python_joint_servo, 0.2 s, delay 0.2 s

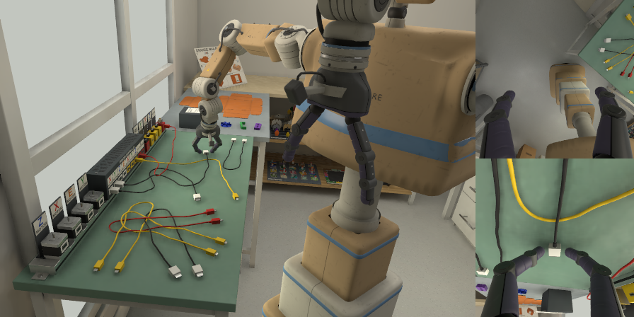R joints 55 96 -108 103 -49 -30 120, 79 -664 19, -18 -40 -90, 92 -39 0, 33, tips 0 -25 146, 0 24 147. L joints 140 13 -120 97 -68 45 -100, 377 161 363, 0 0 -100, 0 -100 0, 126, tips 0 75 146, 0 -74 147. Torso joints 555. Base. Camera 749 447 583, -54 -73 -42, -81 58 5
right.servo_j([0.961, 1.668, -1.890, 1.792, -0.863, -0.523, 2.098])
right.gripper.move(0.033)
right.move_thumb(0.000, -0.025, 0.146)
right.move_index(0.000, 0.024, 0.147)
left.servo_j([2.444, 0.230, -2.087, 1.692, -1.191, 0.794, -1.747])
left.gripper.move(0.126)
left.move_thumb(0.000, 0.075, 0.146)
left.move_index(0.000, -0.074, 0.147)
torso.move(0.555)
base.move(0.000, 0.000, 0.000)

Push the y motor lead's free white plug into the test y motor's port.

right.servo_j([0.946, 1.647, -1.906, 1.768, -0.827, -0.518, 2.094])
right.gripper.move(0.014)
right.move_thumb(0.000, -0.019, 0.146)
right.move_index(0.000, 0.019, 0.147)
left.servo_j([2.444, 0.225, -2.086, 1.689, -1.192, 0.796, -1.746])
